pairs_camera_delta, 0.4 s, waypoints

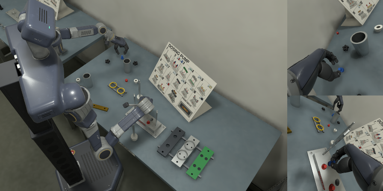R -6 85 1430, -2 59 80, 3 -80 59, 3, tips 16 38 124, 24 55 126, 7 57 125, -10 43 56, -22 42 51. L -159 -309 1738, 1 61 79, -99 12 -8, 28, tips 15 -26 125, 23 -68 126, 6 -69 126, -10 -40 66, -21 -39 60. Base. Camera 2123, 0 -61 -79

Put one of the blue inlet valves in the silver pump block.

R: position x=+0 y=+11 z=+15 grip=-3 thumb thumb_x=-1 thumb_y=+8 thumb_z=-3 index index_x=-1 index_y=-2 index_z=-1 middle middle_x=+0 middle_y=-5 middle_z=-2 ring ring_x=+0 ring_y=+0 ring_z=+0 little little_x=+0 little_y=+0 little_z=+0 | L: position x=+0 y=-1 z=+0 rotation rx=+0.1 ry=-0.4 rz=+0.2 grip=-1 thumb thumb_x=+0 thumb_y=+0 thumb_z=+0 index index_x=+0 index_y=+0 index_z=+0 middle middle_x=+0 middle_y=+0 middle_z=+0 little little_x=+0 little_y=+0 little_z=+0 | base forward=+1 left=+0 turn_left=+0.0
